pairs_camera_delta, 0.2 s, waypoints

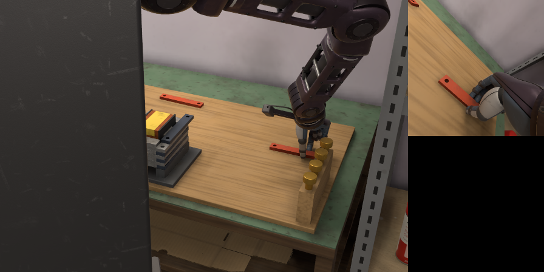R 225 30 1277, 1 86 50, 38 -47 80, 14, tips 13 23 105, 20 50 105, 5 50 105, -8 35 48, -18 35 43. Base. Camera 700, 1 -86 -51

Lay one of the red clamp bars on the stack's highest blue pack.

position x=-1 y=-10 z=-5 rotation rx=+0.3 ry=+0.1 rz=-0.2 grip=-14 thumb thumb_x=+3 thumb_y=+26 thumb_z=-10 index index_x=-3 index_y=-11 index_z=-4 middle middle_x=-1 middle_y=-11 middle_z=-5 ring ring_x=+0 ring_y=+0 ring_z=+0 little little_x=+0 little_y=+0 little_z=+0 | base forward=+0 left=+0 turn_left=+0.0
